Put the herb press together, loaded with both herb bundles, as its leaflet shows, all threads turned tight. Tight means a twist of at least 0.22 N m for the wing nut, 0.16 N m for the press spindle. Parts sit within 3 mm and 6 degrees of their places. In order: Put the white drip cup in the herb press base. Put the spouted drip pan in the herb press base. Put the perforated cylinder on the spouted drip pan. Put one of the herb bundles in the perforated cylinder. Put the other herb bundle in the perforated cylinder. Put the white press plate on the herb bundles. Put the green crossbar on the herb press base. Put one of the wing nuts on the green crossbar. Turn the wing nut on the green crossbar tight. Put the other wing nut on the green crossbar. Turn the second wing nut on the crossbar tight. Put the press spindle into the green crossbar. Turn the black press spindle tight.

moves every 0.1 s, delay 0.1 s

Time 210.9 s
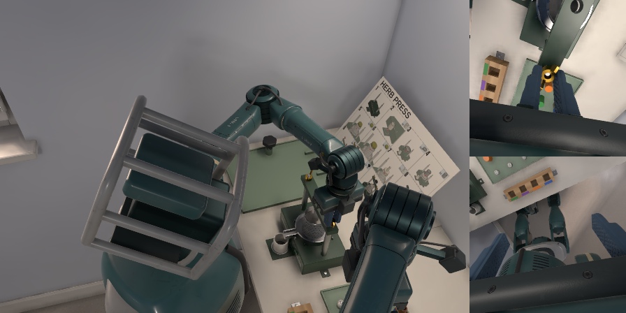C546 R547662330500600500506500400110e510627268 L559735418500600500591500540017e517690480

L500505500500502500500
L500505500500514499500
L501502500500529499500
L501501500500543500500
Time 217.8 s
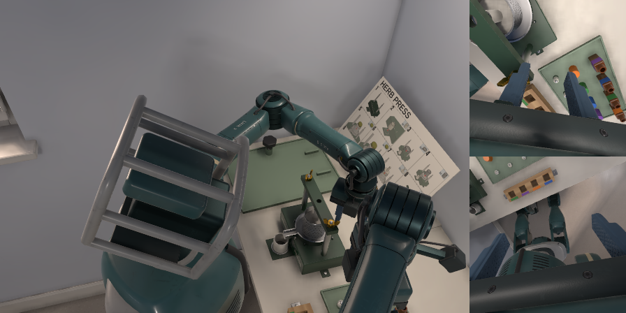C546 R547662331500600499506499400110e510627268 L570737416499600500586501449046e524691474

L484500484
L481500492
L482500503
L486501511
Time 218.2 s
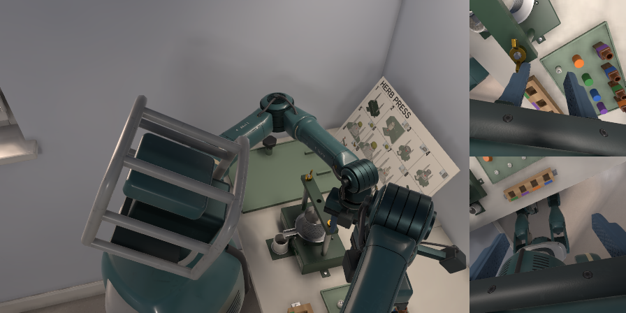C546 R547662330500600500506500400110e510627267 L564737410500600500586500449046e525691473

L492501517
L498501521
L499502520
L495505512
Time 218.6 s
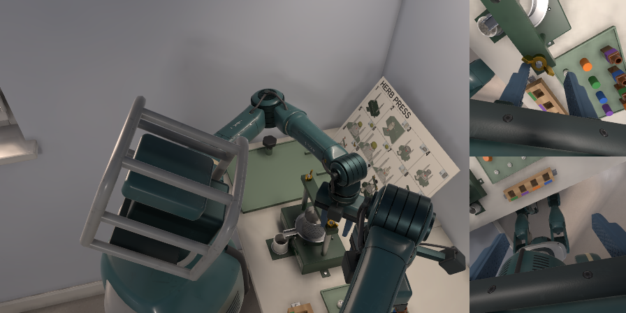C546 R547662330500600500506500400110e510627267 L560737415500600500586500450046e519692478

L495505504
L498503500
hold
L501501500
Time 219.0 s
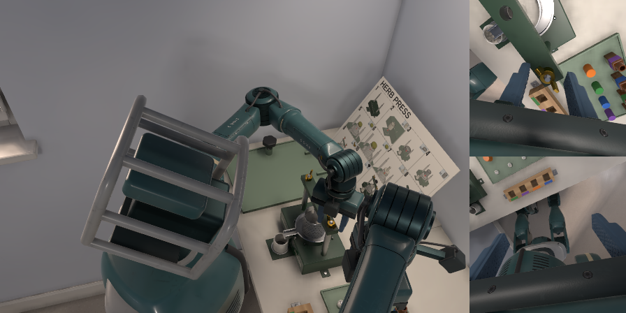C546 R547662330500600500506500400110e510627267 L559739418500600500586500450046e517692480

L501500500500500500462
L500500500
hold
hold
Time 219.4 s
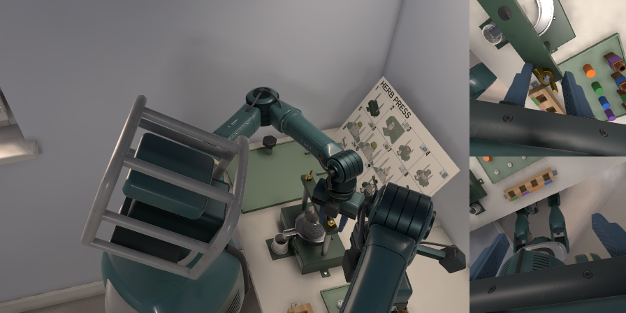C546 R547662330500600500506500400110e510627267 L559739419500600500586500450031e517692480

hold
hold
hold
hold
L501500500500513499500
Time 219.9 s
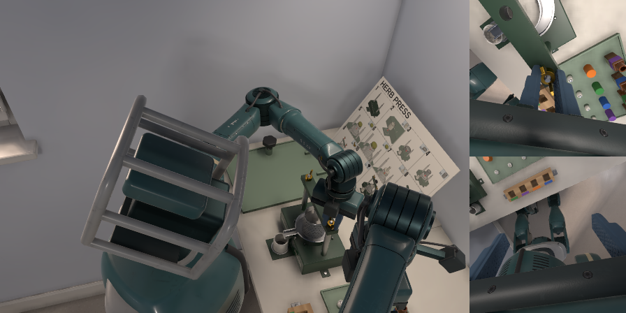C546 R547662330500600500506500400110e510627267 L559739419500600500586500450018e517692480

L501500500500525499500
L501500500500529499500
L501500500500528500500
L501500500500518500500
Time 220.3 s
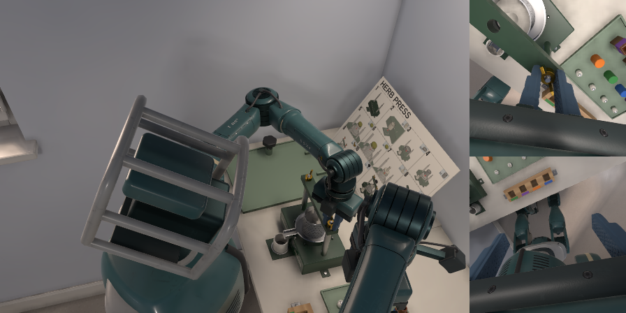C546 R547662330500600500506500400110e510627267 L559739419500600500568500427018e517693480

L501500500500507499500
hold
hold
L501500500500501500518
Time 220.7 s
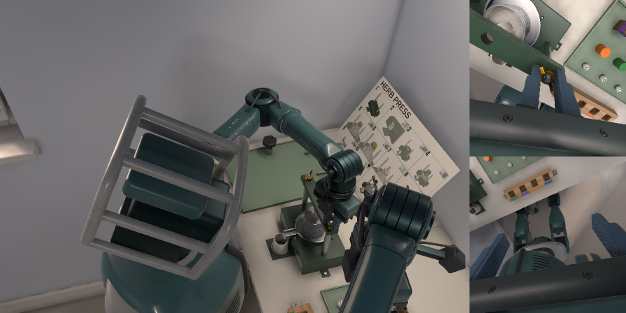C546 R547662330500600500506500400110e510627267 L559739419500600500556500417018e517693480

hold
hold
hold
hold
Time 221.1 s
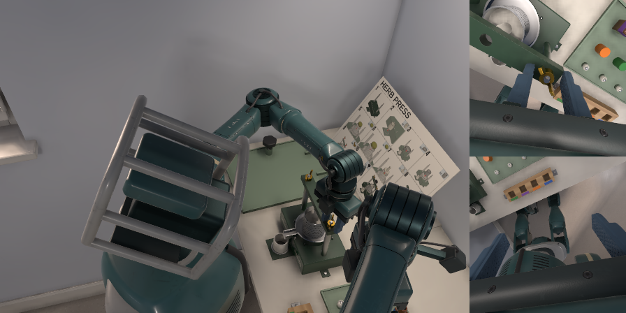C546 R547662330500600500506500400110e510627267 L559739419500600500556500417036e517693480

hold
L500494501
L499484501
L497477507500496500500e496488504
L495476517500491500500
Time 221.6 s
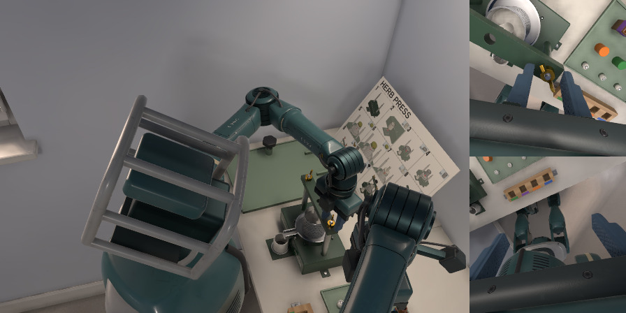C546 R547662330500600500506500400110e510627267 L559734419500600500556500417036e516690480

L492482527500488500528
L490492533500485500500
L489498536500483500500
L489500536500482500500
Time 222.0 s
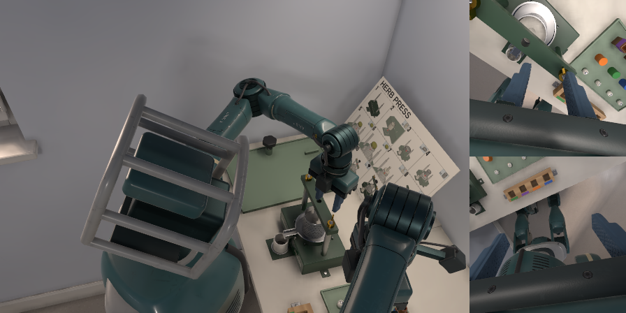C546 R547662330500600500506500400110e510627267 L556728429500600500569500428048e508688485

L489500536500482500500
L489500537500483500500
L489500537500483501500
L489500537500482501500
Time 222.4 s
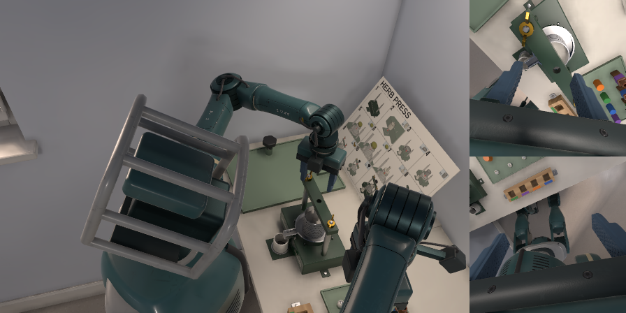C546 R547662330500600500506500400110e510627267 L551728446501600500586499449064e493689491

L489501537500482500500
L489502536501483500500
L489504536501483500500
L489507537500482500500
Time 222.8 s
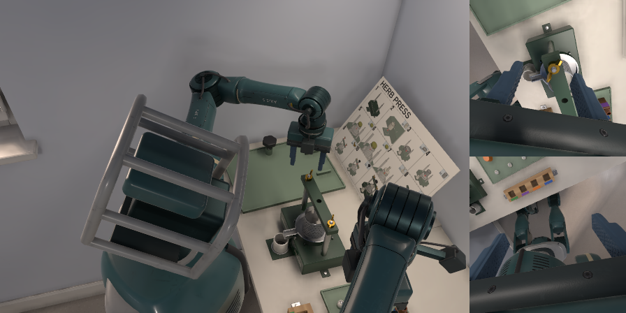C546 R547662330500600500506500400110e510627267 L546728462500600500597500474064e479689493

L489511537500482500500
L489513536500483500500e478502500
L489515536500483500500e480502500
L490517537500482500500e482501499
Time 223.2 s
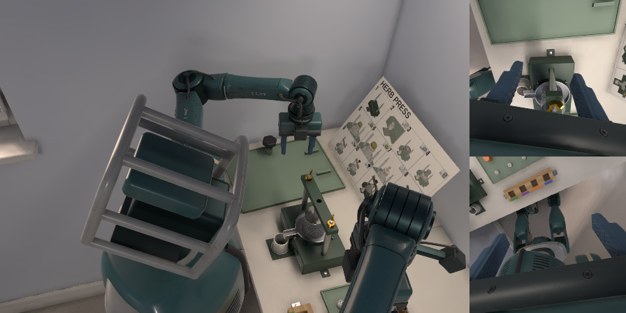C546 R547662330500600500506500400110e510627267 L541733478500600500600500501064e468689493

L489519537500482500500e484500499
L489520537500483500500
L489519537500483500500
L489519536500482500500
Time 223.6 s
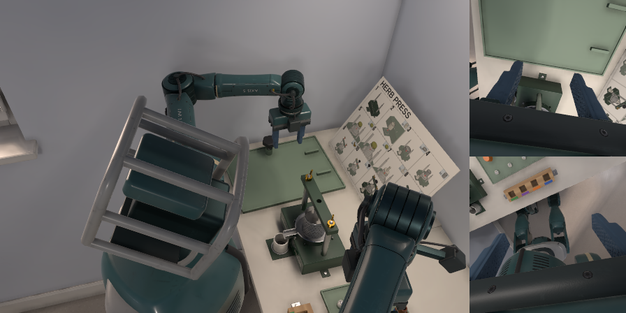C546 R547662330500600500506500400110e510627268 L535742496500600499595500531064e460689492

L489519536501482500500
L490519537501483500500
L490520537500483500500
L489519536500482500500
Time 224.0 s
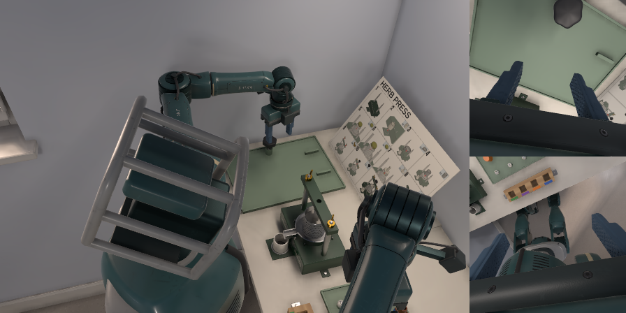C546 R547662330500600500506500400110e510628268 L531749511500600500585500552064e459688492

L490517532500484500500
L493514526501488499500
L495509516501492500500
L498503507
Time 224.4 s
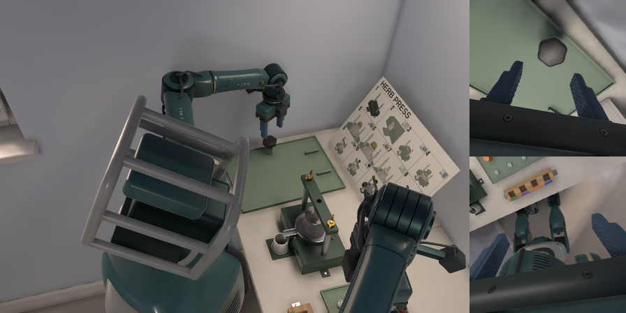C546 R547662330500600500506500400110e510628268 L527757525500600500571500571064e460688492

hold
L500500500
hold
L500505500
L500515499
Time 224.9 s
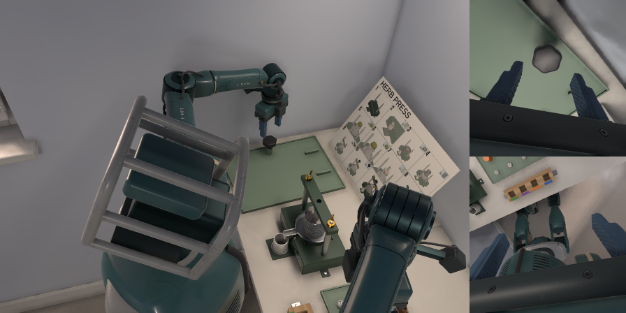C546 R547662330500600500506500400110e510628268 L526758526500600500568500573064e461688493

L500524499
L500528500
L500526500
L500521500
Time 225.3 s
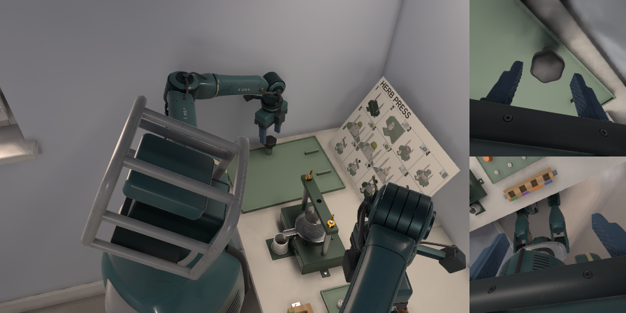C546 R547662330500600500506500400110e510628268 L526767526500600500569500573064e463689493

L500513500
L500505500
hold
hold
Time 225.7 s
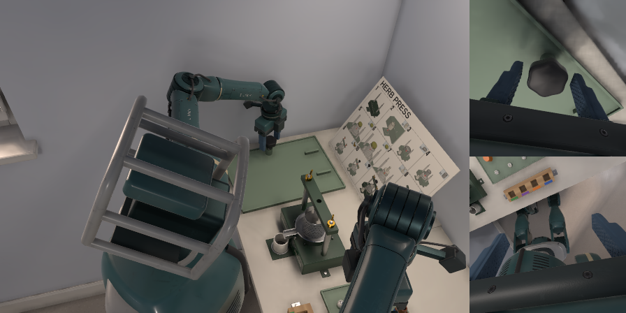C546 R547662330500600500506500400110e510627268 L526773526500600500569500573064e465690493

L500500500500501500472
hold
hold
hold
